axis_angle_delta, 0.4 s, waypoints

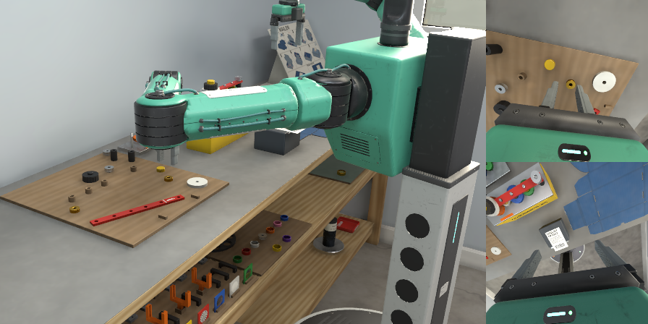R 488 -111 1185, 0 0 -100, 0 -100 0, 110. L 478 393 928, 1 0 -100, -97 -25 -1, 36. Base. Camera -630 1278 1496, 63 -68 -38, -72 -69 3

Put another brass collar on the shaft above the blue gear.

right position: 0.1 0.0 -0.1
left position: -1.4 0.8 -2.1; rotation: 0.04 0.99 -0.12 0.5
base: 0.0 0.0 0.0
